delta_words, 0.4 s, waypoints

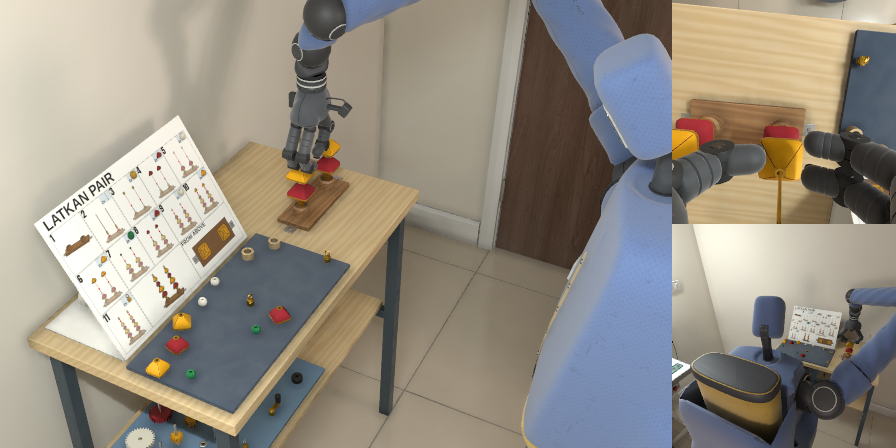R -45 1026 1585, -1 100 0, -44 -1 -90, 29, tips 0 -26 159, 15 25 160, -15 25 160. Base. Camera 1945, 0 60 80, 100 -1 0

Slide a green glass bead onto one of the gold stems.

R right 3 down 10 near 80 tipaway 0 close 8t500503500i500494500m500494500 B500500501
